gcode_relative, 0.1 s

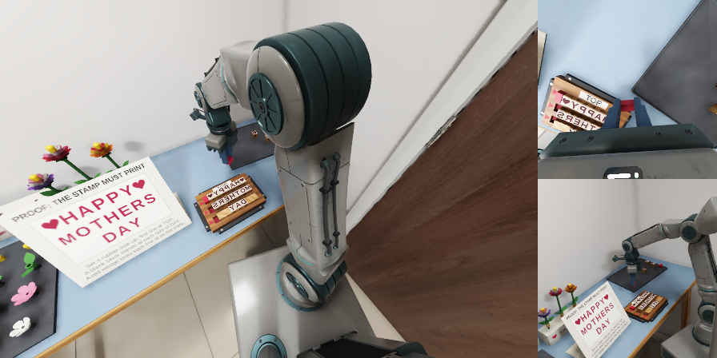R 469 141 79, 0 1 -100, 79 -61 -1, 23. Camera -4 129 531, 59 -18 -79, -28 -96 0

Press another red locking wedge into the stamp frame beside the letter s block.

G91 G1 X-24.8 Y14.1 Z0.2 A-0.1 B-0.3 C8.7 S0.0
